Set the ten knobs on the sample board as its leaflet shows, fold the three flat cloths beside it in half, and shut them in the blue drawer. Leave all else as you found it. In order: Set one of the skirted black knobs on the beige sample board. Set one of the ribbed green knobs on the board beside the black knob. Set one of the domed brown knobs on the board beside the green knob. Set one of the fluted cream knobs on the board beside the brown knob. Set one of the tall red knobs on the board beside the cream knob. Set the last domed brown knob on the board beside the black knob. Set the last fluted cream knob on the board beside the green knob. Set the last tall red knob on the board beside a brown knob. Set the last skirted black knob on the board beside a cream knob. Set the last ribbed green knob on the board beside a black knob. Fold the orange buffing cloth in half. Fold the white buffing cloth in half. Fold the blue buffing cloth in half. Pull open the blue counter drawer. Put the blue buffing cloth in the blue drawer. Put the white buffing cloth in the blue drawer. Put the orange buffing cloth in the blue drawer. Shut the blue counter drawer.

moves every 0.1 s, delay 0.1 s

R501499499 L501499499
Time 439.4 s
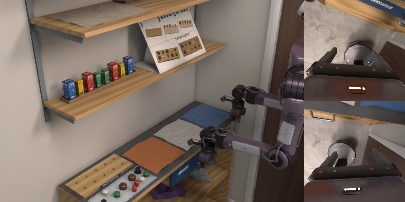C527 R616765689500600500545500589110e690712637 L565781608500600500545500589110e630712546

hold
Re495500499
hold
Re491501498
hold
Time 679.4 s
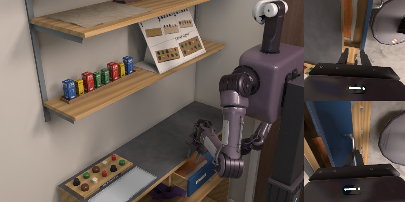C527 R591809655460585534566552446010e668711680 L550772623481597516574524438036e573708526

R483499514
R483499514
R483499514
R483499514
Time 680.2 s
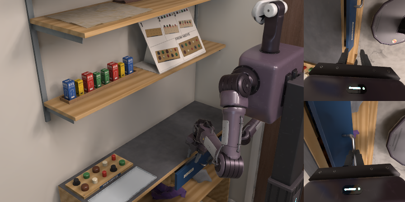C527 R577809666460585533566552446010e666712678 L549772623481597516574524438036e573709525

R490499508
R492499507
R494499505
R496499503
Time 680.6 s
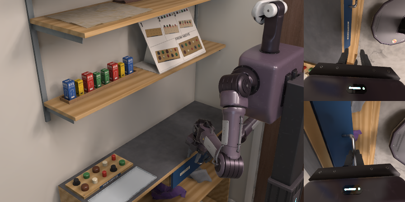C527 R572809670459585534566553446010e664713678 L549772623481597515574524438036e573709525

R500499500
R500499499
R499499500
R498499501
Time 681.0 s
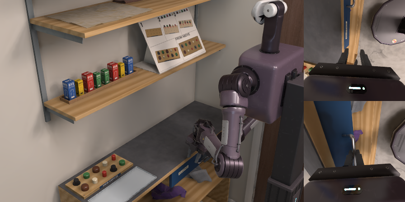C527 R571809671459585534566553446010e663713678 L550772622481597516574524438036e573708525

hold
hold
R499499500500501501520
R500499500
hold
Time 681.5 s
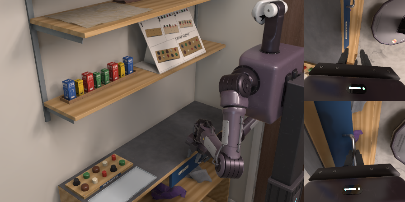C527 R571809671460585534566553446010e663713678 L550772623481597516574524438036e573709525

hold
R502500499500500500500
hold
hold
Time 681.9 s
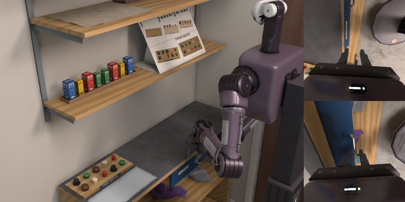C527 R571809671459585534565553446030e663713678 L549772623481597516574524438036e573709525

hold
hold
R502496498 L502499498
R505491496 L503499497500500500503
R509484493 L504499494500500499500
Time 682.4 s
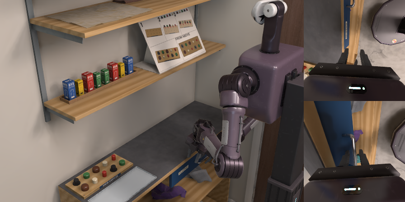C527 R571807671459585534565553446030e664713679 L550772622481597515574524438036e573708525

R512479491500500500503 L505498492499500499505
R515477491499500499500 L506498491
R518479491498500497507 L506498491499500499508
R521481491497500496500 L505498491
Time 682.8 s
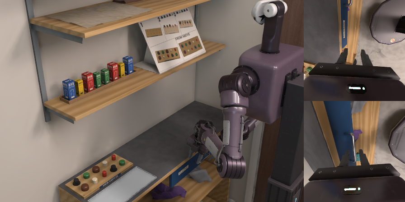C527 R576800667460585533566552445031e669711681 L551771619482597515575523438041e574707523

R523482492496500495505 L505498490
R524483492495500494500 L505498490499500499500
R523483493495500495504e519490505 L506499491499500499505
R523483494496500495500e519489505 L506498491
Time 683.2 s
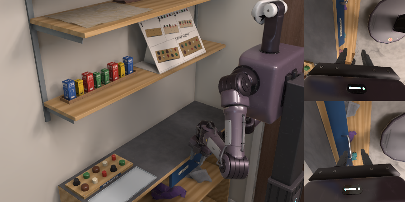C527 R587791663467591527570542442046e680705684 L554771615485598513575520437049e578705519

R523482496496500494504 L505498490499500499500
R522481498495501494500e528492486 L505498491
R522480501494500494504e532494476 L506498491499500499505
R522480502495500494500e531496469 L506498490
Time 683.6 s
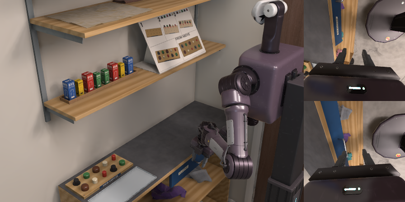C527 R596783662474594521572533439050e689702682 L556770611486598512575519437049e579703517

R520480503496500494500e527499459 L506499491499500499500
R515485502496500495500e518500463 L503499493
R510492503498501497500e510500476 L502499495
R505496503e504500489
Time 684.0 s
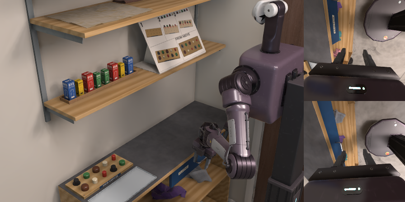C527 R605775663483598514575522438054e702701665 L558770607487598511575517437054e581700514

R502499501500500499500e501500498
Re499500502
hold
hold
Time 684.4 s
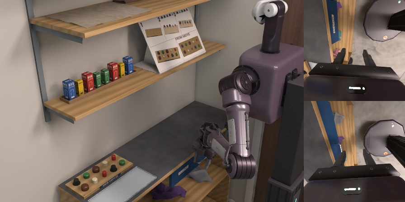C527 R605774664484598513575521437054e702701664 L558770607487599511576517437054e581700514

R500499499
hold
hold
hold
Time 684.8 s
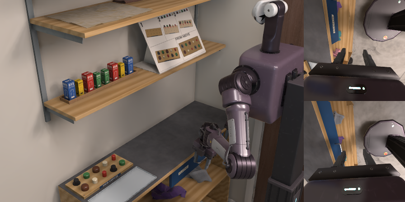C527 R605774664484598513575521437054e702701664 L558770607487598511575517437054e581700514

hold
hold
hold
hold
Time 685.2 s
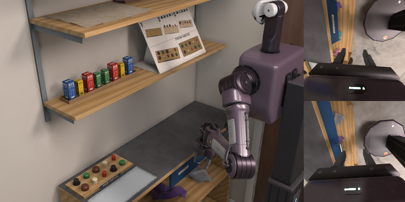C527 R605774664484598513575521437054e702701664 L558770607487598511575517437054e581700514

done
